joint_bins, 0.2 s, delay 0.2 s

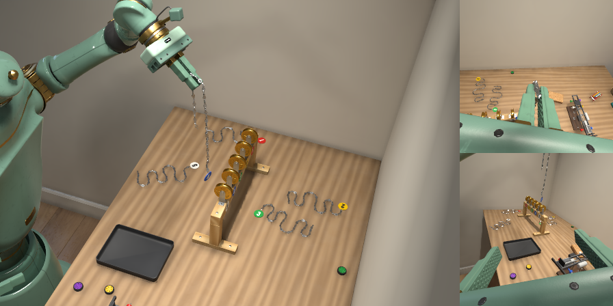R joints 0 42 66 131 -82 101 -82, 338 -348 298, 55 82 -13, 79 -48 38, 110. L joints 136 18 -66 68 -136 104 -2, 625 69 554, 77 -29 -56, -38 -93 -3, 6. Torso joints 221. Base. Camera 905 -944 1351, -13 71 -69, 97 24 6

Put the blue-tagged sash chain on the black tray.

128 128 128 128 128 128 128 255 126 126 127 151 130 136 143 0 128 128 128 128
